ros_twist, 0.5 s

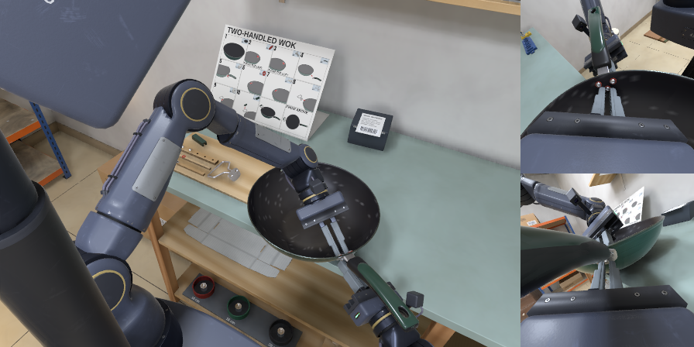R 424 -129 55, 54 84 7, 81 -50 -29, 7. L 447 -105 68, -44 -72 -53, -66 66 -35, 8. Base. Camera -70 -199 746, 64 38 -67, 51 -86 0

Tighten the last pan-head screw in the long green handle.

right_twist: {linear: {x: 0.000, y: 0.000, z: 0.000}, angular: {x: 0.00, y: 0.00, z: 0.00}}
right_gripper: {position: 0.004}
left_twist: {linear: {x: 0.001, y: 0.002, z: 0.000}, angular: {x: 0.12, y: 0.17, z: 0.07}}
left_gripper: {position: 0.013}
cmd_vel: {linear: {x: 0.000, y: 0.000}, angular: {z: 0.000}}
